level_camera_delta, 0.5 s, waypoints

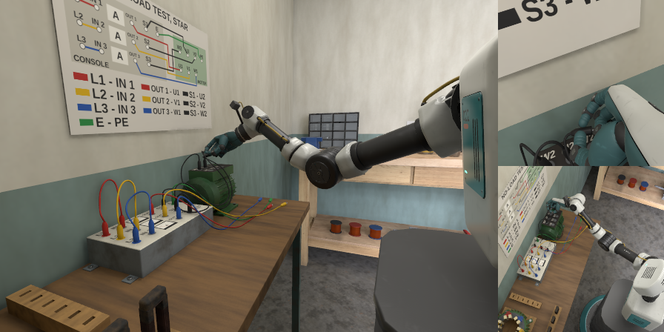R -155 111 887, -65 64 -40, -53 -1 85, 0, tips 18 37 106, 19 59 109, 7 45 62, -10 43 55, -22 42 50. Base. Camera 306, 0 17 99, 100 2 0

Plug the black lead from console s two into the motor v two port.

R535495493504493496500t501507496i501492495r500500500l500500500
